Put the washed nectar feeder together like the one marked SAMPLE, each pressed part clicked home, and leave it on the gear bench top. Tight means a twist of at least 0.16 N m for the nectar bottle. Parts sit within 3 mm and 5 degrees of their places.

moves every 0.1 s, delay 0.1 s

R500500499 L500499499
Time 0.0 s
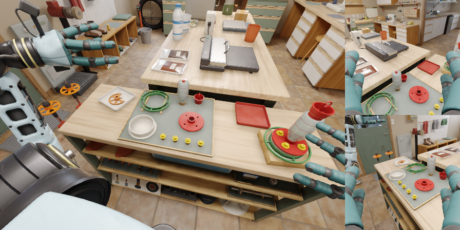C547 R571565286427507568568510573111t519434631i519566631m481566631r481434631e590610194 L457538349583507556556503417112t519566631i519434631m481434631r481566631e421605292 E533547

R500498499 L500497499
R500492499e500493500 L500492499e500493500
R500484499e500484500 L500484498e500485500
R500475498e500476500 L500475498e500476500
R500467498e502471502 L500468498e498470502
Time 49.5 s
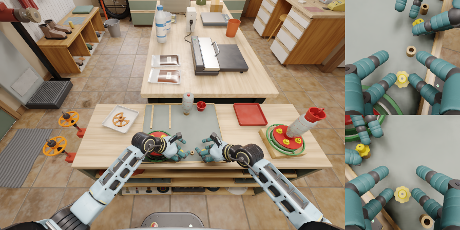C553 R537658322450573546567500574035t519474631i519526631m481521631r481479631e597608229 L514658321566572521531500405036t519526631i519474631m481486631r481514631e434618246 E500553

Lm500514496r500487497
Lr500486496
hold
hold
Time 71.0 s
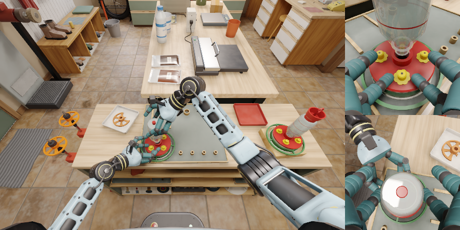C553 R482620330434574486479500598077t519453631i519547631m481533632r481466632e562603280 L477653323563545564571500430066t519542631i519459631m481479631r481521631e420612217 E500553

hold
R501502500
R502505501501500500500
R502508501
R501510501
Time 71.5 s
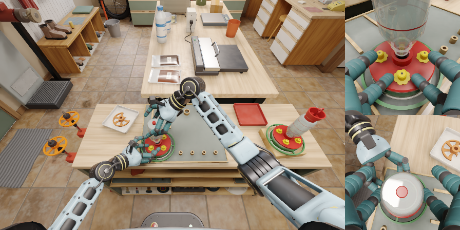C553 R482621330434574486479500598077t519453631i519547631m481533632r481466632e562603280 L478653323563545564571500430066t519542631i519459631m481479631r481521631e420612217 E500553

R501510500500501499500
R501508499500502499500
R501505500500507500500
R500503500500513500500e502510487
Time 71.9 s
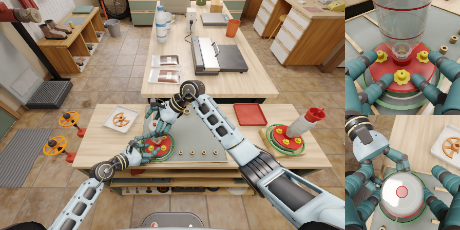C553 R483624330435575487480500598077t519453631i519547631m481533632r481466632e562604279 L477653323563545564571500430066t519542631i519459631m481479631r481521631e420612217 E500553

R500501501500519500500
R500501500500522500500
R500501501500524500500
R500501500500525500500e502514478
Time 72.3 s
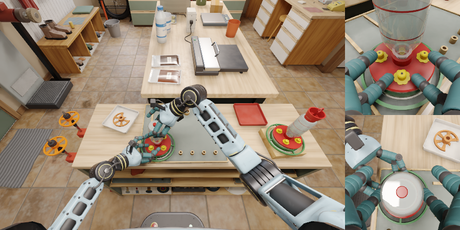C553 R483624331434575500499500600077t519453631i519547631m481533632r481466632e563607275 L478653323563545564571500430066t519542631i519459631m481479631r481521631e420612217 E500553

R500501500500525500500
R500501500501525501500
R500501501501525500500
R501501501500525500500e495510479
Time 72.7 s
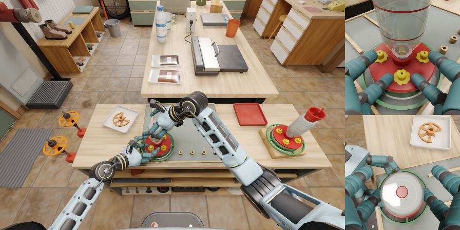C553 R483624331436575517525500597077t519453631i519547631m481533632r481466632e564611269 L477653323563545564571500430066t519542631i519459631m481479631r481521631e420612217 E500553

R501501501500523500500
R500501501500519500500e498506487
R500501500500513500500
hold
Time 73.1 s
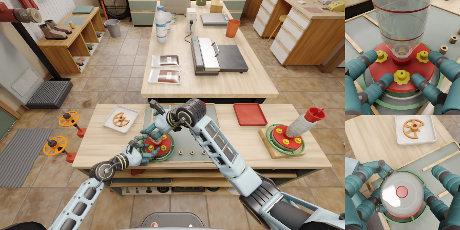C553 R483624332441575531547500588077t519453631i519547631m481533632r481466632e562613264 L478653323563545564571500430066t519542631i519459631m481479631r481521631e420612217 E500553

hold
hold
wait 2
Rm500514500r500487500
Rm500520499r500480499
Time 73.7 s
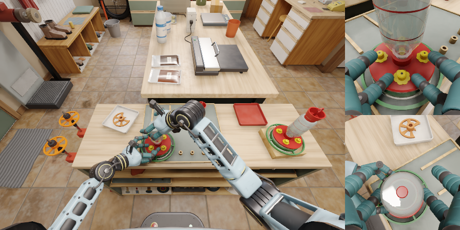C553 R483624332443575534551500586077t519453631i519547631m481533632r481466632e563614263 L477653323563545564571500430066t519542631i519459631m481479631r481521631e420612217 E500553

Rm500520498
Rm500509499r500492499
Rm500498500r500503500
Rm500494500r500507500
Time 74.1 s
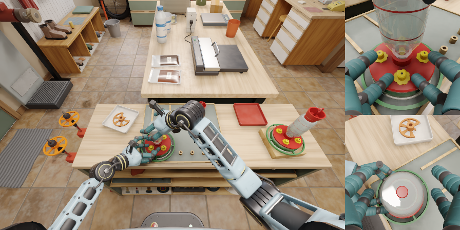C553 R483624332443575534551500586077t519453631i519547631m481551631r481449631e563614263 L478653323563545564571500430066t519542631i519459631m481479631r481521631e420612217 E500553

Rm500494500
Rm500496500
hold
hold
R500500500498500495500t500503500i500495500m500495500r500504500e503494512
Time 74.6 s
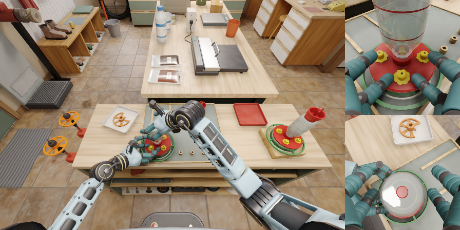C553 R483624332443575534551500586077t519453631i519547631m481545631r481455631e563614263 L478653323563545564571500430066t519542631i519459631m481479631r481521631e420612217 E500553

R500500500495500490500t500515499i500477498m500478498r500522498e502488525
R500501500491500485500t500504500i500493500m500494500r500506500e500481536
R501501500489500482500t500517498i500476496m500477496r500523496e495476541
R502501500488500480500t500496500i500508500m500508500r500491500e491472543
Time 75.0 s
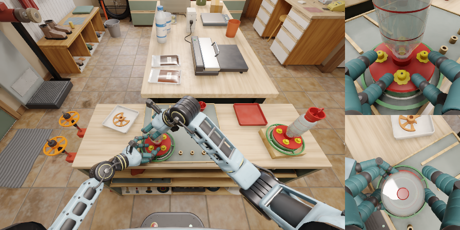C553 R483625332451582529551500586056t519462631i519534631m481536631r481465631e563611268 L477653323563545564571500430066t519542631i519459631m481479631r481521631e420612217 E500553

R502501499487500478500i500510501m500509500r500489500e488469542
R503501499487500478500m500511500r500488500e484467539
R502501499487500478500m500505500r500495500e481465536
R502501499487500478500m500501500r500500499e479464533
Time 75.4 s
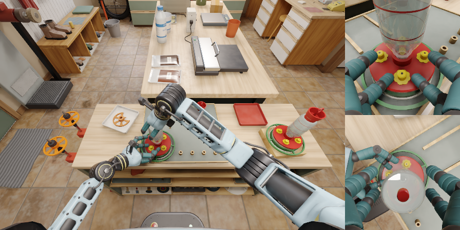C553 R484626331471594517550500586065t519459631i519540631m481543631r481456631e560602281 L477653323563545564571500430066t519542631i519459631m481479631r481521631e420612217 E500553

R502501499488500478500m500498500r500502500e477464529
R502501499489500480500e478466524
R502501499491497483500e483467521 Lm500499499r500499500
R502500500495480489500e494469520 Lm500498499
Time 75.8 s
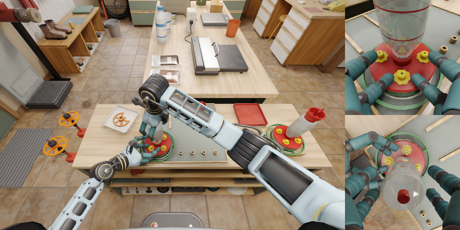C553 R484627331493600505550500586067t519459631i519542631m481543631r481458631e553591290 L478653323563545564571500430066t519542631i519459631m481479631r481521631e420612217 E500553

R502500500498460494500
R502499501499444498500
R502500500499436499500 Lr500501501
R500499500499433500500
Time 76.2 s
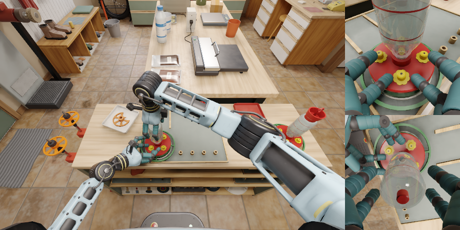C553 R485626330500600501512499599067t519459631i519542631m481542631r481458631e552583296 L478653323563545563571500429066t519542631i519459631m481478630r481520631e420612217 E500553

R500500500500433500500e504489506
R500500500500432500500
R501500499500435500500
R500499500500452500500
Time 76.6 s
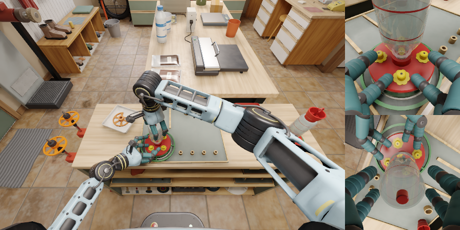C553 R485626330500600500443500582067t519459631i519542631m481542631r481458631e554578298 L478653323563545563571500429066t519542631i519459631m481478630r481520631e420612217 E500553

hold
R500500500499488500500
hold
hold
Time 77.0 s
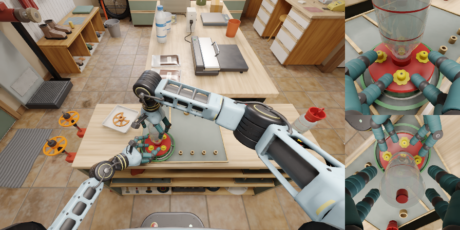C553 R485626331500600500420500560067t519459631i519542631m481542631r481458631e554576299 L478653323563545563571500429066t519542631i519459631m481478630r481520631e420612217 E500553

hold
hold
Rt500506500i500495500m500494500r500506500
Rt500512500i500489500m500488500r500512500
Rt500512500i500489500m500488500r500512500
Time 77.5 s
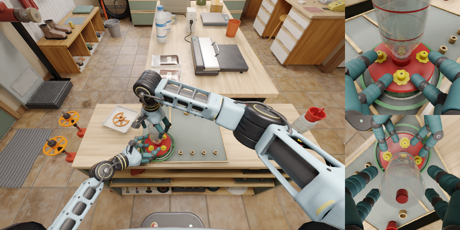C553 R485626331500600499419500559062t519462631i519540631m481540631r481460631e554576299 L478653323563545563571500429066t519542631i519459631m481478630r481520631e420612217 E500553

Rt500507500i500488500m500489500r500511500
Rt500501500i500495500m500495500r500505500
Rt500501500i500499500m500499500r500501500
Rt500514497i500481495m500480495r500520495
Rt500527491i500462484m500463484r500538484
R500500499501504500500t500534485i500452473m500452473r500548473
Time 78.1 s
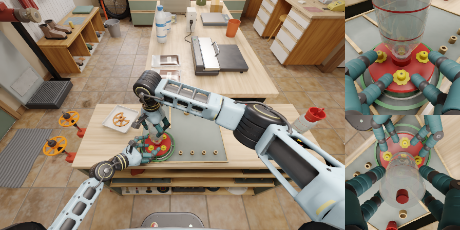C553 R485627331500600499419500559040t519472631i519528631m481528631r481473631e554576299 L478653323563545563571500429066t519542631i519459631m481478630r481520631e420612217 E500553

R500499499501523500500t500531487i500456476m500455476r500544476
R500499499500545500500t499527489i500459479m500459479r500540479e498509495
R500499500500563500500t499525491i500461482m500461482r500538482
R500499500500571500500t499524492i500463483m500463483r500536483
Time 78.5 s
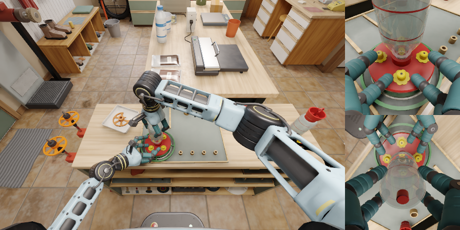C553 R485627330500600500438500578038t520473630i519528631m481528631r481473631e554577299 L478653323563545563571500429066t519542631i519459631m481478630r481520631e420612217 E500553

R500499499500575500500t499523492i500464484m500464484r500535484e495513493
R500499499500576500500t499522493i500465485m500465485r500534485
R500499500500577500500
R500499500500577500500
